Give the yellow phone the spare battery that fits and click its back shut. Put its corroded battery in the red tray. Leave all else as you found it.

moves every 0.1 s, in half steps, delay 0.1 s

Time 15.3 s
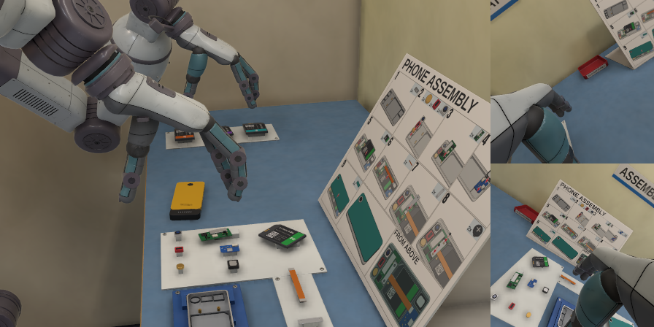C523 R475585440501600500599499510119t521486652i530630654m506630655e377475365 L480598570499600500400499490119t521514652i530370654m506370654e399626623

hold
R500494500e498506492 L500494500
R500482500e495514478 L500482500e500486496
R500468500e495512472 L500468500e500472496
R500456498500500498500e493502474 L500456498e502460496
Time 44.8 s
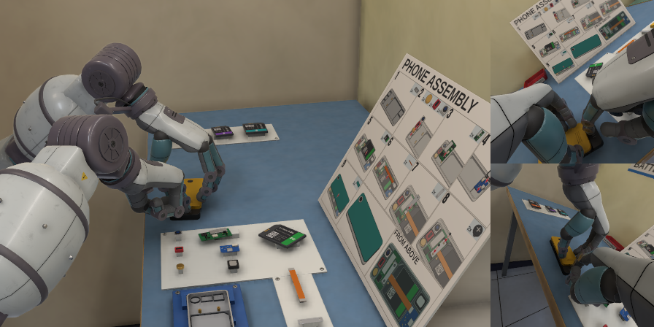C523 R459624480501599511566491574000t544596617i540636650m508550580e396608355 L467619505499600500400499501037t522470652i530413654m506411654e354626545

Ri496465506 Li500490500m500490500
Lt500505500
hold
hold
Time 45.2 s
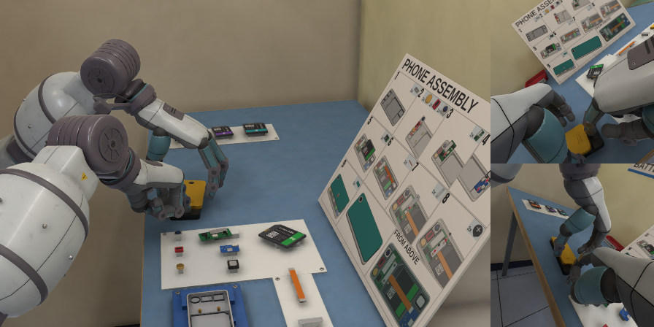C523 R459624480501599511566491574000t544596617i540636650m508550580e396608355 L467618505499600500400499501066t521485653i530399654m506399654e355625545

Lt500503500i499496501m500506498
Lt500512501i497487502m500522487
Lt500519501i494477500m501538466
Lt500521500i493479498m502539452
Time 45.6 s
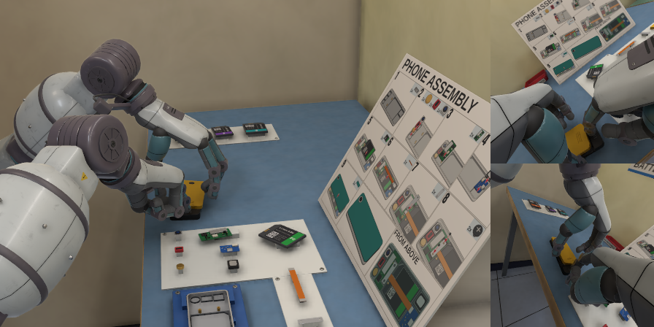C523 R459624480501599511566491574000t544596617i540636650m508550580e395608355 L467618505499600500400499501070t521492654i528390656m506414646e355625545

Lt500518498i495486497m501524454
Li497493498m500509477
Ri495466506 Li499497499m501503491
Lm501500495
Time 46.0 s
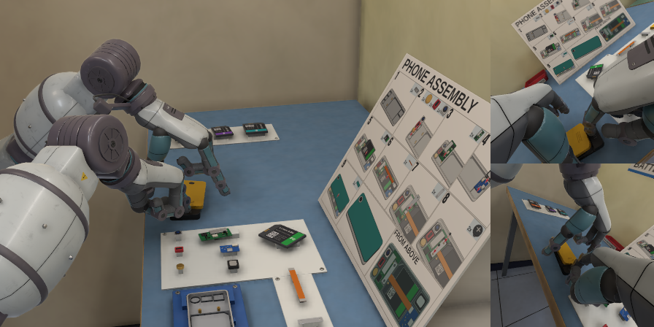C523 R459624480501599511566491574000t544596617i540636650m508550580e395608355 L467618505499600500400499501084t521513652i522372653m508446598e355625545

L504502504t500499500i499502500
R496538496 L503494514t500495501i499506501
R500528498 L503484526t500492501i500509501
R502520500i496466506 L502470550t500490501i500510501
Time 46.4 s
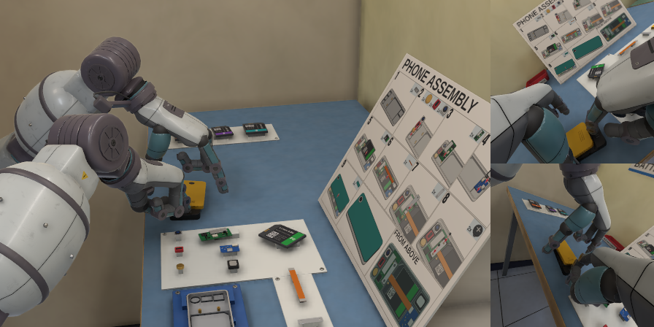C523 R459624480500599510566492574000t544596617i539635650m508550580e396608356 L467617507499600500400499501079t522510653i521376654m509446593e355625546

R502512500 L501460572t500489500i500510500
R500504500i496470505 L502462586498500498500t500489500i500510500
R500498502i496472504 L500470596t500489500i500510500
R502490502 L500478602t500490500i500511497
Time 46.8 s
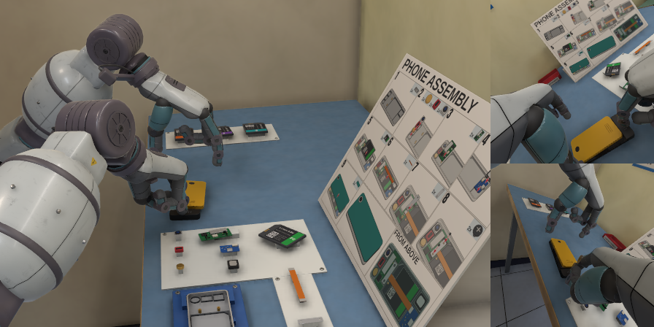C523 R460621481498600506566497575000t544596617i538619654m508550580e400608359 L467609523500600499400500501059t522497653i522389654m509446593e356622554

R500478500i498487501 L500480602502500500500t500490497i501511491
R498460498i501506499 L500480602502500498500t501489490i502511486
R496448496t500502498i503519497 L500480602t502489483i503509484
R496456496i503521497 L498482598t502491483i501503492
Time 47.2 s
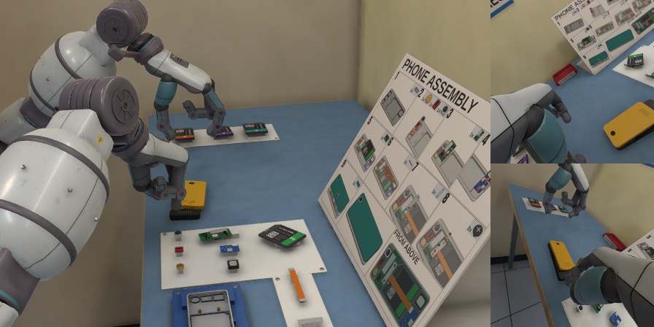C523 R459613480495600502566502575000t544595618i537614655m508550580e407605362 L468603548501600500400501501034t523481644i524406640m509446593e352616569

R498468498i502516497 L500484588t501496490i501503495e489482532
R500486500i502513496 L501488566500500498500t500496495i500503498
Ri501509497 L500492542t500497500i500503499m500500499
L499498520t500501500i500500499m499500500
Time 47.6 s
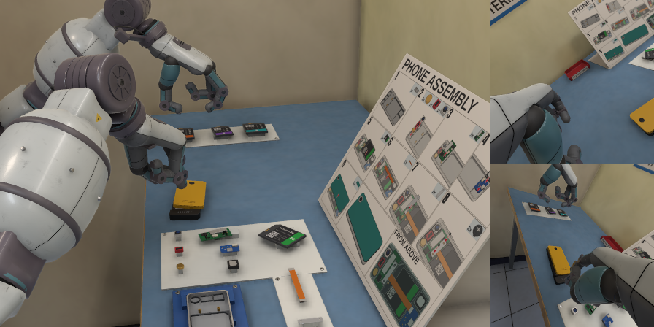C523 R459609480494600501566503575000t544596617i540632651m508550580e409603363 L468601562502600499400502501027t524475634i525409635m509446593e350613574

Lt500501501i500501500
Lt500496500i501506498m500500499
Lt500500499i500501500m501500500
Lt500499499i500501500
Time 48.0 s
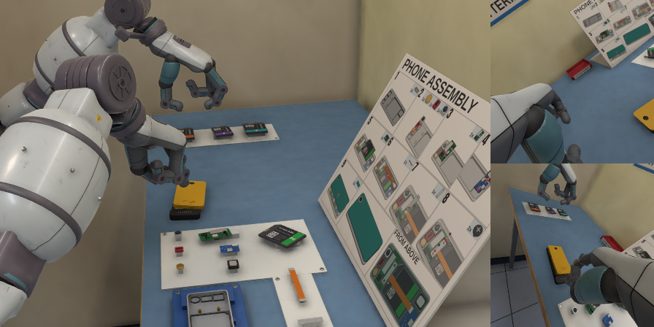C523 R459609480494600501566503575000t544596617i540636650m508550580e409603363 L468600564502600500400502501024t524474634i525413634m508445592e350612575

Li499497501m500500501
L498502500
L496502500
Li500499500
hold
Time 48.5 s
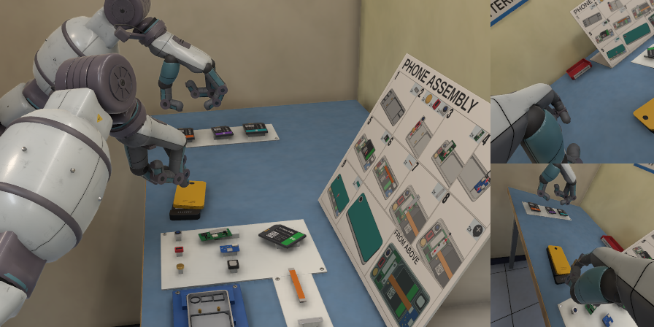C523 R459609480494600501566503575000t544596617i540636650m508550580e409603363 L467600564502600500400502501025t524474633i525411635m508446593e349612575

hold
Rt500498502m500500501
Rt498481518i497499501m500499515
Rt491443537i493496502m499513549
Rt483411534i491494503m499552569
Rt481413517i493494503m498578556
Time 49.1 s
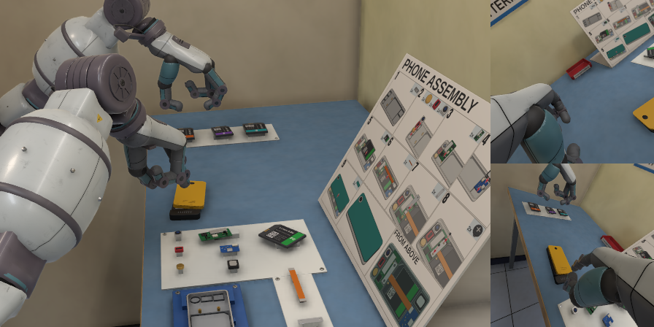C523 R459609480494600501566503575000t542577636i537635651m508548599e409603363 L467600564502600500400502501026t524474633i525410635m508445593e349612575

Rt485444501i496497502m499567526
Rt492473496
Rt496488497m500513499
hold
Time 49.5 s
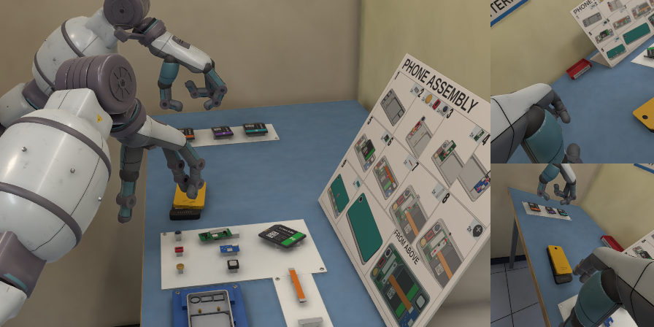C523 R459609480494600501566503575115t523492654i530629654m506625655e409603363 L467600564502600500400502501026t524474633i525410635m508445593e349612575

hold
Rm500501500
hold
R500500502500502500500t500507501i500498500m500497500
R502500506500506500500t500511501i500494500m500493500
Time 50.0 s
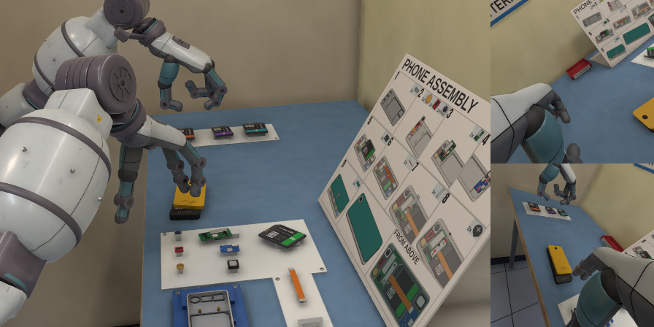C523 R459609480494600501566503575119t521486652i530628654m506630654e409603363 L467600564502600500400502501026t524474633i525410635m508445593e349612575

R505502514500512498500t500513501i500492500m500490500 L500500500
R509504524500520498500t500512500i500492499m500489500
R511506532498528498500t500511500i500492499m500489500 L500500500
R514508535498532498500t500511500i500491500m500489500
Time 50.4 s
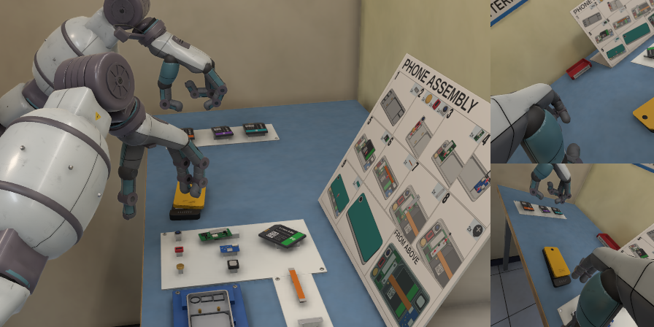C523 R460609483495600502573503568099t521500653i529618655m506620654e409605367 L467600564502600500400502501026t524474633i525410635m508445593e349612575

R514508537498534496500t500508500i500490500m500489500
R514508539498536496500t500507500i501489500m500489500e507514562
R514506539498536496500i501495500m500495500
R516506539498536496500t500500501i500499500m500500501
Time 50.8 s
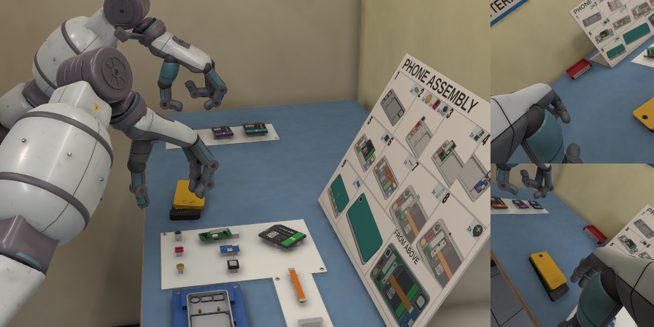C523 R463611491496600501588503548075t521511653i530606655m506606654e410609380 L467600564502600500400502501026t524474633i525410635m508445593e349612575

R516508539498534496500t500507500i500496500m500498500
R514508539498534496500t500501500i500498500
R514506537498534496500t500504500i500497500m500498500
R514508535498532496500t500498500i500501500m500499500
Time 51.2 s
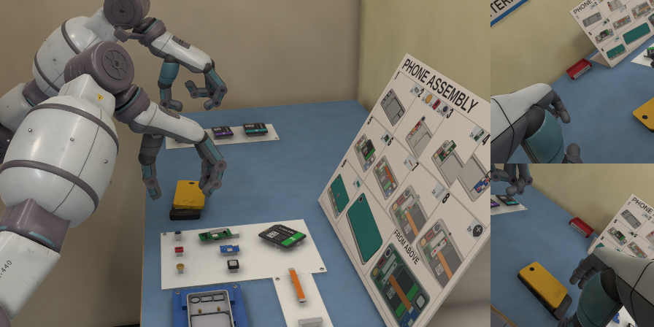C523 R467612499498600501597501523066t521516653i530601655m506603654e410611395 L467600564502600500400502501026t524474633i525410635m508445593e349612575

R511512530498528496500
R507518520500518498500
R502520510
R500514502e502500496
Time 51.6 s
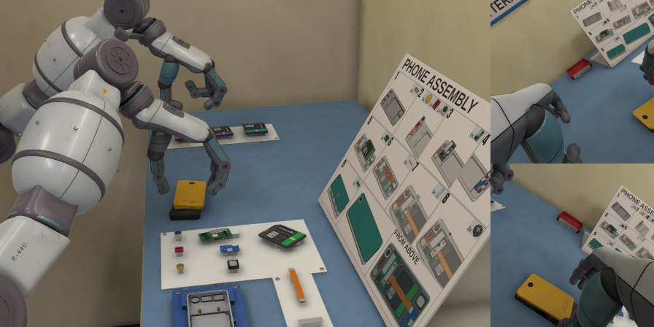C523 R469615505500600500600500503068t521514653i530602655m506603654e409612406 L467600564502600500400502501026t524474633i525410635m508445593e349612575

hold
hold
hold
R500502500498500504500
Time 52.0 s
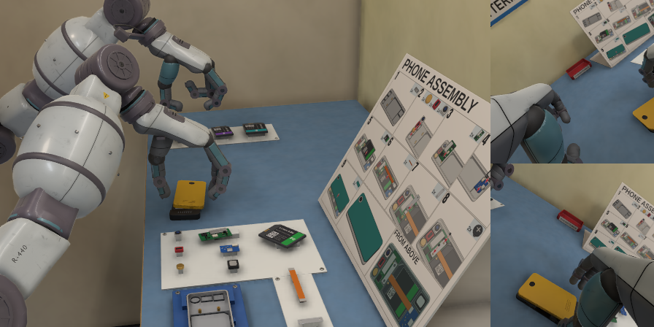C523 R469617506500600500600500503068t521514653i530602655m506603654e409612405 L467600564502600500400502501026t524474633i525410635m508445593e349613575

R502506500496500508500t500504500i500497500m500499500
R502508500495500512500t500501500i500499500
R502510500493500514500t500503500i500498500
R502512502495500512500t500499500m500499500
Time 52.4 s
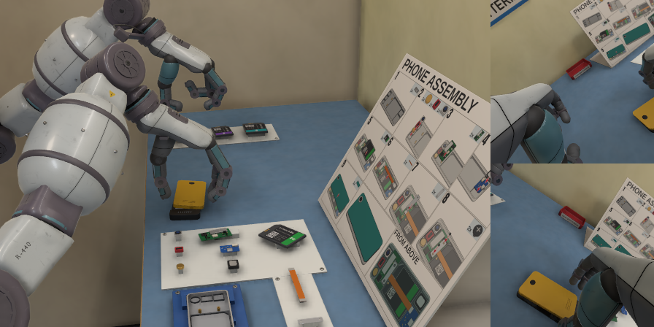C523 R469618505495600498600505503065t521516653i530601655m506602654e410612407 L467600564502600500400502501026t524474633i525410635m508445593e349613575

R502514500496500508500m500499500
R500518500t500499500
R500520500
R500514500
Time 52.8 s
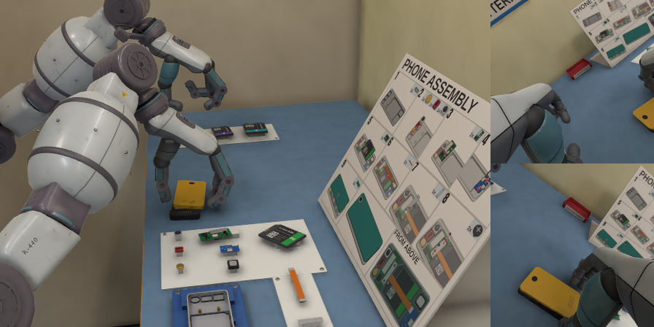C523 R469621506488599495599512503065t521516653i530600655m506601655e410612410 L467600564502600500400502501026t524474633i525410635m508445593e349613575

Ri500501500
hold
Rt500502500i500499500m500498500
Rt500505500i500495500m500495500
Rm500495500
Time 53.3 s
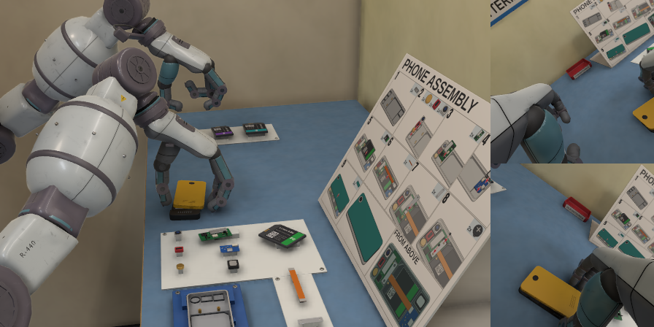C523 R469622506489599495599511503063t521516653i530599654m506600655e410612409 L467600564502600500400502501026t524474633i525410635m508445593e349613575

Rt500505500m500495500
R498506498t500504500i500495500m500495500
Rt500504500m500495500
Rt500499500m500500499
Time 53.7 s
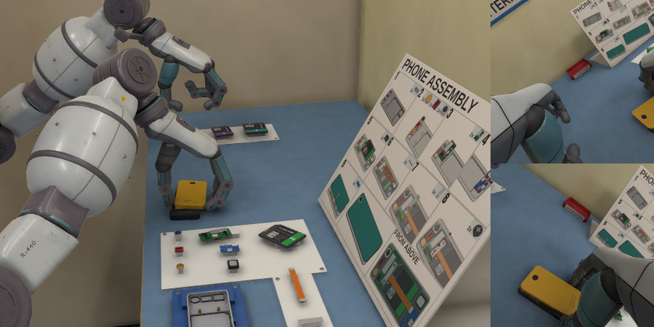C523 R469622506489599495599511503056t522521653i530598654m506595655e410612409 L467600564502600500400502501026t524474633i525410635m508445593e349613575

Rm500501500
Ri500495500
hold
hold
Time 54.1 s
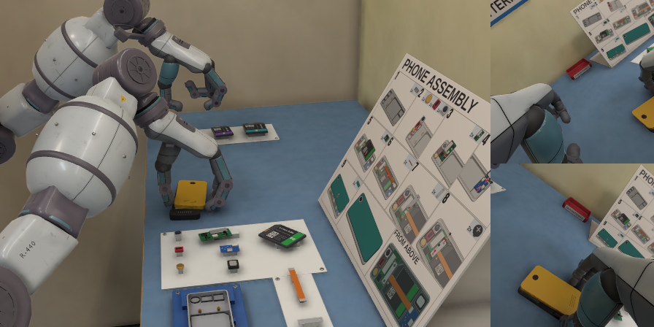C523 R469622506490599496599511503057t521520653i530597655m506596655e410612409 L467600564502600500400502501026t524474633i525410635m508445593e349613575

hold
Ri500495500
hold
hold
Ri500495500
Ri500494500
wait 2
Ri500494500
Ri500493500
R496506500498500504500
Ri500492499
Rt500503500i500496499m500499500
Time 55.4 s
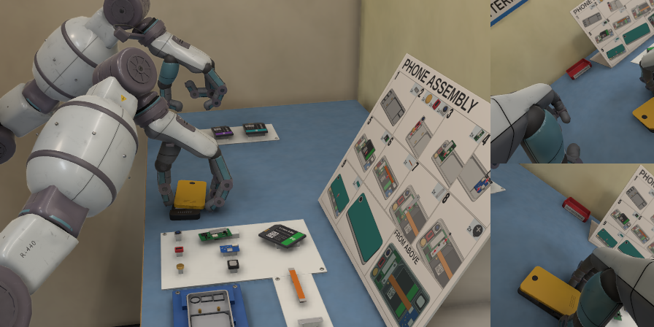C523 R469622506489599495599511502055t521519653i530594655m506595655e410612409 L467600564502600500400502501026t524474633i525410635m508445593e349613575

Rt500507499i500494498m500497499
Ri500495499
hold
Ri500494500
hold
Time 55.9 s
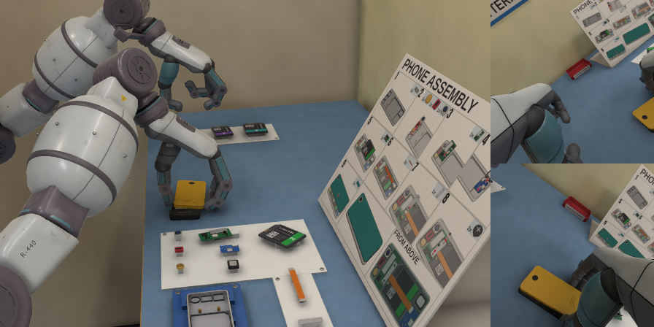C523 R469622506489599495599511503053t521521653i530594655m506594654e410612409 L467600564502600500400502501026t524474633i525410635m508445593e349613575

hold
R498500500
R498494500
R500490500
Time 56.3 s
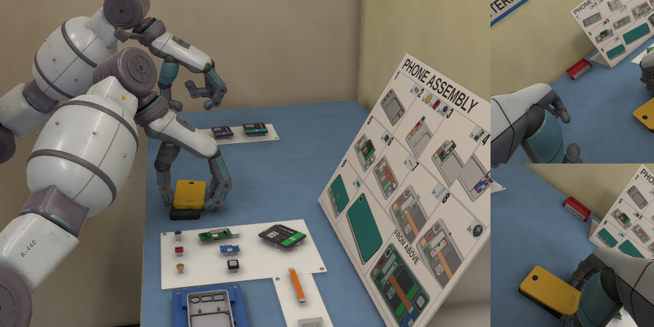C523 R469621505488599495599512503053t521521653i530593655m506594654e410612409 L467600564502600500400502501026t524474633i525410635m508445593e349613575

R502486498500500500500
R506482494502500496500
R514478489504502492500
R527482481506502490500
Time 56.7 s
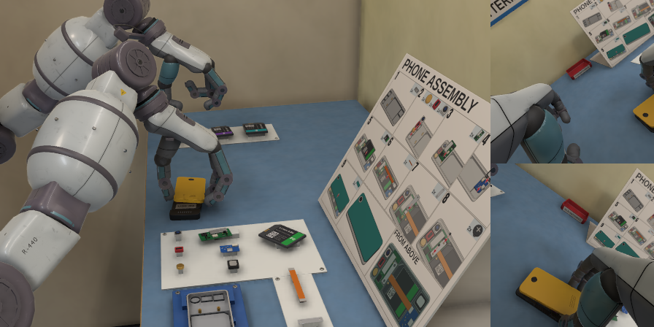C523 R470618505490599496599510502053t521520653i530593655m506594654e411611410 L467600564502600500400502501026t524474633i525410635m508445593e349613575

R539490474505502488500e509494466
R537496474504502490500e509494466
R529496481504500492500
hold
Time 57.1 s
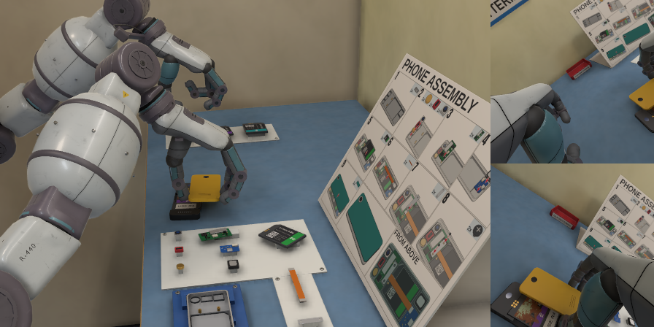C523 R478616500498600499600502501053t521520653i530593655m506594654e412610404 L467600564502600500400502501026t524474633i525410635m508445593e349613575

R504500498
R500500500
hold
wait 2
R503494488 L499504486
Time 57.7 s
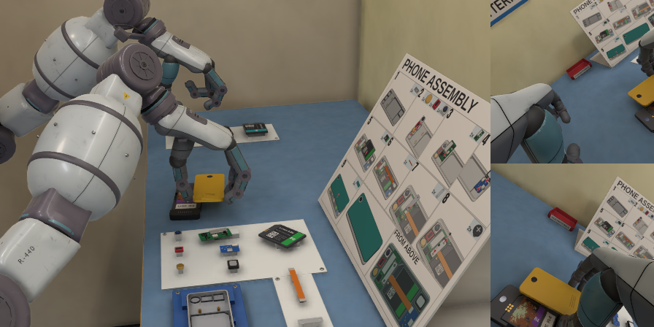C523 R479616499499600500600501502053t521520653i530593655m506594654e412610402 L467600564502600500400502501026t524474633i525410635m508445593e349613575

R509486472 L501508470
R516478447e510490460 L500514446
R523474429e529470427 L501520428
R528474411e526466411 L500524412
